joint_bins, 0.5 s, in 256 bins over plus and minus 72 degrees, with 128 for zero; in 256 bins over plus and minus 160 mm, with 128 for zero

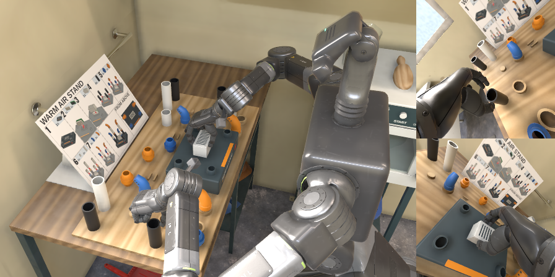R joints 69 54 -74 133 41 -88 74, 411 -176 130, 0 -2 -100, 100 1 0, 40, tips 15 19 124, 23 75 125, 6 75 125, -10 43 56, -22 42 51. L joints 58 48 -61 127 39 -88 62, 439 158 124, 1 0 -100, -100 9 -1, 44, tips 15 -18 125, 24 -76 126, 7 -77 125, -10 -40 67, -21 -39 60. Torso joints 277. Base. Camera 90 770 1009, 23 -72 -65, -95 -31 0

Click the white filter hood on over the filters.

128 128 128 128 128 128 128 68 128 128 128 128 128 128 128 128 128 128 128 128 128 128 128 128 128 128 128 128 128 128 117 128 128 128 128 128 128 128 128 128 128 128 128 128 128 128 128 128 128 128
